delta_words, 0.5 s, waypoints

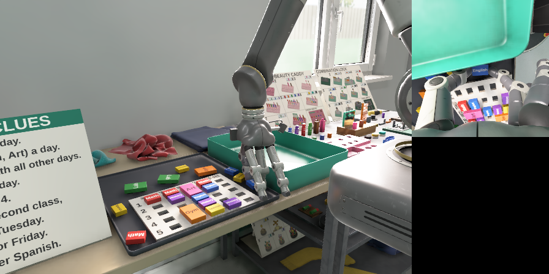R 123 353 736, 2 100 -4, 28 -4 -96, 35, tips 0 -30 176, 30 119 162, 0 28 178, -30 118 162. Base. Camera 387, -1 29 96, 100 3 0

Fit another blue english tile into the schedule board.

R left 15 up 39 near 6 tipnear 1 cw 15 close 14t500503499i500492505m500496499r500493505 B500500500
